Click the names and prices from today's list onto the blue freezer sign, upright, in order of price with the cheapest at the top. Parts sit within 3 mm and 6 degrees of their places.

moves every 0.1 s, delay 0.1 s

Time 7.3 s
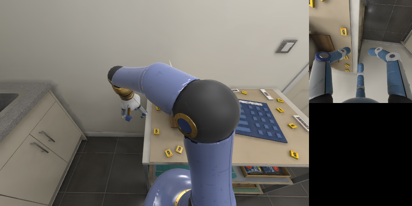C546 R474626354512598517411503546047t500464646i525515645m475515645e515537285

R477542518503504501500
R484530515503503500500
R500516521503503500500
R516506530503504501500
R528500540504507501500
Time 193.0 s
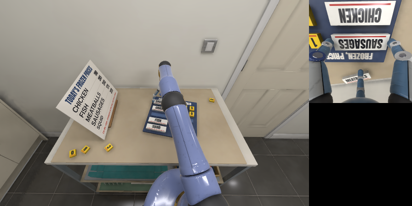C546 R515659418502600499428501569127t500424648i565538648m446532651e517588337

R500505500
R500505500
R500504500
R500503500
R500504500
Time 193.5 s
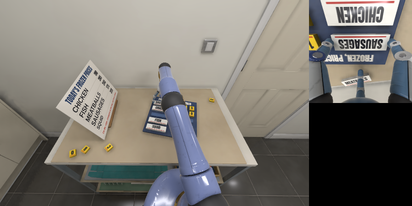C546 R515661418501600499428501569127t500424648i565538648m446532651e516589338

hold
hold
R500501500
R500500500t500506501i493492502
R500500500501500499500t500502501i498497501
Rt500499500i501500500
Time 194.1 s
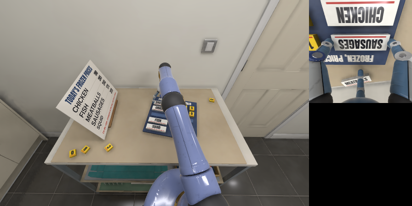C546 R515661418501600499428501569127t500423647i565538648m446532651e517589338

Rt500499500i501501500m499501500
Rt500498500i502501500m498501500
Rt500498500m497502501
Rt500496500m496502501
Ri501500501
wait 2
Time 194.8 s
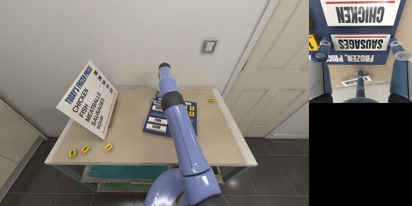C546 R515662418502600500428501569137t500417647i568540648m441534652e516588337

R500499500
R500493500
R500485501t500503499i501500498m490505494
R503478506504498500500t500509499i495497498m495502494
R507475514509496500500t500512499i492495498m500500495
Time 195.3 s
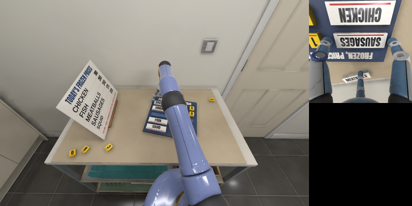C546 R515657419502600500428501569138t500420647i568539648m438536650e517587337

R511478527515494499500t500512500i492495499m506497498
R515484539519492499500t500510500i491495500m509495500
R517492546522491498500t500508500i490494500m510494500
R518499546523491498500t500506500i490494500m510494500
R515508541520493498500t500505500i490494500m510494500
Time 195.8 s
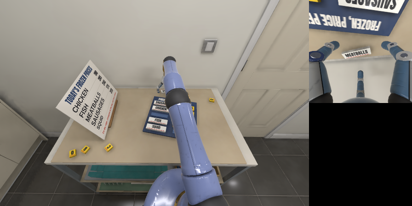C546 R522649437502595531419483556108t500437647i553531647m447530647e520583336

R512513533515495498500t500506500i490494500m510494500
R508514521510497498500t500507500i490494500m510494500
R505512510506498499500t500508500i490494500m510494500
R502507503t500509500i489494500m510494500
R500503501502500500500t500509500i489494500m511494500
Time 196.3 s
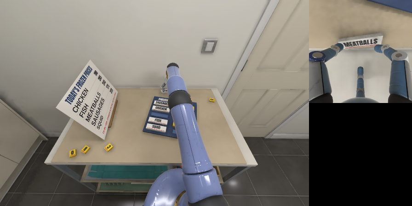C546 R527655450501588548415476546079t500447647i539522647m462522647e523588339

R500501500501500500500t500509500i489494500m511494500
R500500500t500512500i489494500m511494500
Rt500512500i489494500m511494500
Rt500512500i489494500m511494500
Rt500513500i489494500m511494500
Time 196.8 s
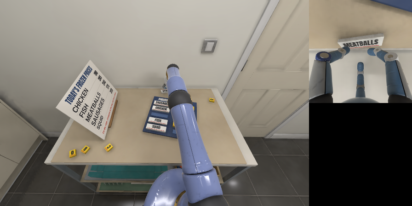C546 R527655450501587549415475546043t500464647i523513647m478513647e523587338

Rt500513500i489494500m510494500
Rt500513500i495497500m505497500
Rt500513499i495497499m504497499
Rt500502499i496497498m504497498
Rt500503498i491495496m509495496
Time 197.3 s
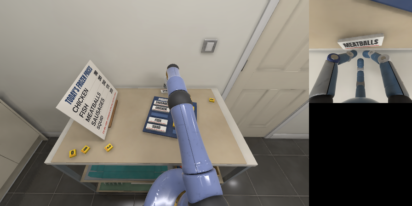C546 R527655450501587549415475546013t500484647i512507647m488507647e523587338

Rt500504500i499500500m501500500
Rt500503499i499499499m501500499
Rt500505499i496498498m504498498
Rt500502501i502501501m498501501
Rt500501500i499500500m501500500
Rt500499501i503502502m497502502
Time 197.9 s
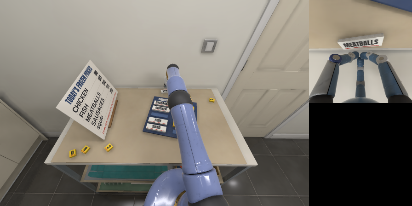C546 R527655450501587549415475546003t500488645i507504645m493504645e523587338

Rt500500501
hold
R500501500
R499507499
R499514499e495505501
R499514499
R500510500
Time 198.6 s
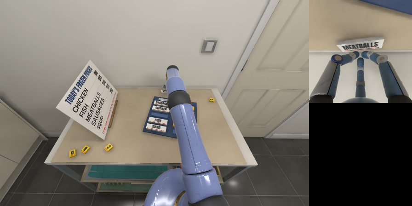C546 R527658449501587549415475546007t500488647i510506646m490506647e522588339

R500506500
R501505500
R503503497
R506503494
R511502489t500497501i501500500
